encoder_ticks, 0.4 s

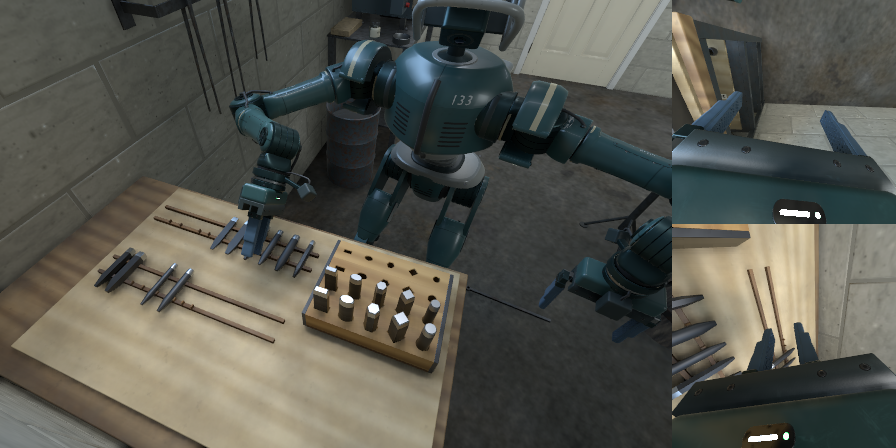R joints 77 40 -65 103 -129 78 -47, 598 -150 155, 69 13 -72, 69 21 70, 28. L joints 75 83 -62 109 92 -102 27, 379 420 114, 0 0 -100, 0 100 0, 110. Torso joints 288. Base. Camera 852 190 664, -58 -35 -74, -53 85 1
2920,2501,1308,3221,575,2935,1516,28,2897,2987,1339,3293,3099,883,2352,110,288,0,0,2048

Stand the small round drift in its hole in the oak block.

2803,2562,1433,3137,587,2854,1864,28,2898,2987,1339,3294,3099,883,2352,110,288,0,0,2048
